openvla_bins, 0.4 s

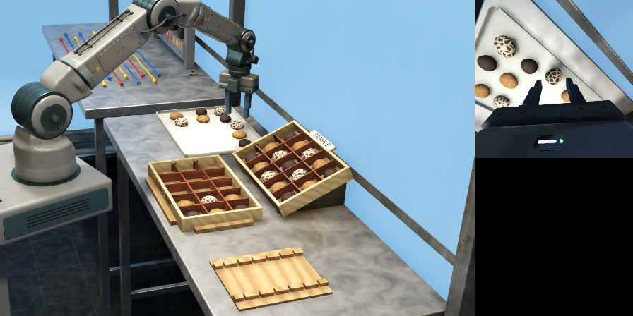R 1 -140 2237, -4 91 41, 91 20 -37, 48. Base. Camera 1706, 4 -91 -41

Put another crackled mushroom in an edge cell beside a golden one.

128 151 138 128 128 128 112 128 128 128
